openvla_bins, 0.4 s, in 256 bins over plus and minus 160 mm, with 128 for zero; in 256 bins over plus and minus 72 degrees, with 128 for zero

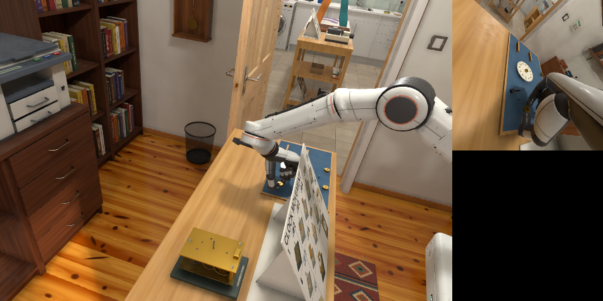R 205 134 1151, 10 91 40, 74 -34 59, 6, tips 24 45 155, 26 83 157, 9 62 95, -14 59 85, -30 58 77. Base. Camera 1537, 10 -84 -54

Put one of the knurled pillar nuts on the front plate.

107 99 96 124 131 135 5 128 128 128 128 128 128 128 128 128 128 128 129 128 128 128 128 128 128
